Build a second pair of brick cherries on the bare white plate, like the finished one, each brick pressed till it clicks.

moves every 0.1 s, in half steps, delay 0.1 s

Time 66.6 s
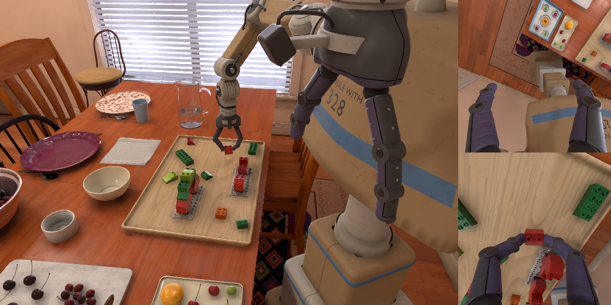C533 R496653498499600500599501512025t500478645i500520646e526539512 L523543316500600500467500594126t500575646i500426647e579469290

R545458417499524498500
R540476422500522500500
R535498435500520500500
R525518452499518498500
R517530469499514498500
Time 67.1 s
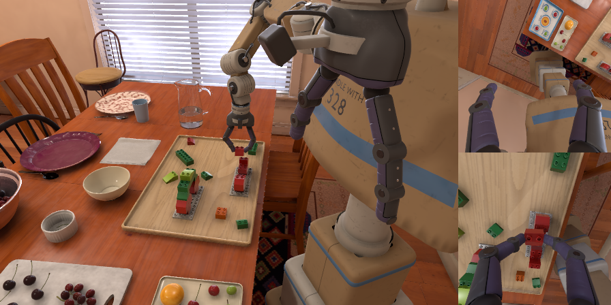C533 R506643478499600501600501491025t500478645i500520646e528538512 L523543316500600500467500594126t500575646i500426647e579468290

R510536483499508498500
R506532493498504501500
R504524498
hold
R502504499500502500500
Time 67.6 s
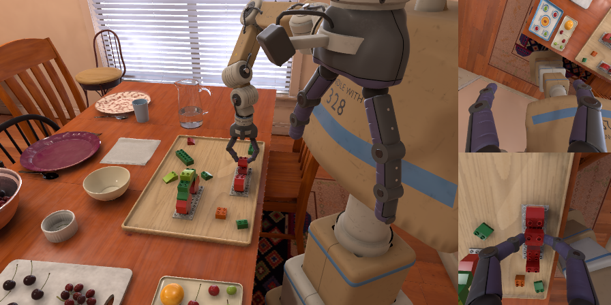C533 R508651473500600500599500484025t500478645i500520646e521542510 L523543316500600500467500594126t500575646i500426647e579468290

hold
hold
hold
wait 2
R504504505501500502500
R506508508503500503500
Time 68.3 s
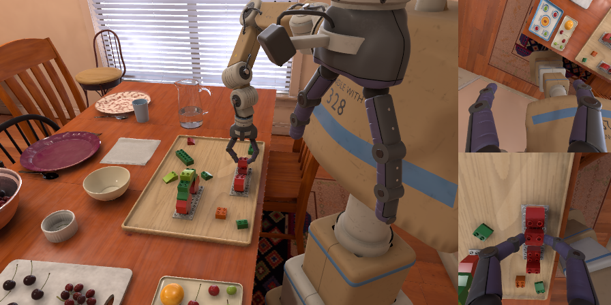C533 R508651473500600500599500483025t500478645i500520646e521542510 L523543316500600500467500594126t500575646i500426647e579468290

R506514504
R504516500501498502500
R500510500
R498504501
R497502499
